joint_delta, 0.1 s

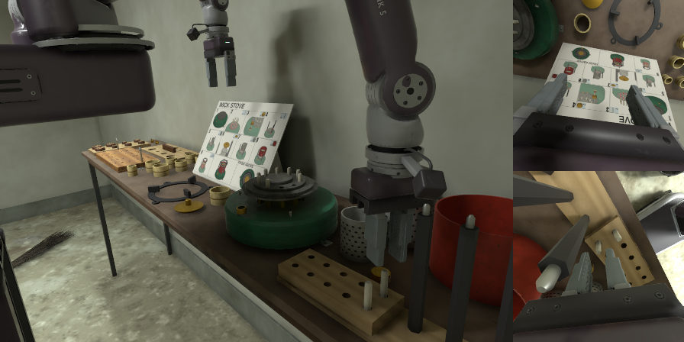R joints 37 35 64 64 2 18 -104, 345 -403 103, 0 1 -100, -91 41 1, 25. L joints 7 38 -3 102 1 43 -8, 487 239 338, 0 -1 -100, 0 100 -1, 94. Torso joints 879. Base. Camera -36 -625 352, 57 77 -28, 80 -60 -6

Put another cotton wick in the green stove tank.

R500501500499494499507500 B500500500
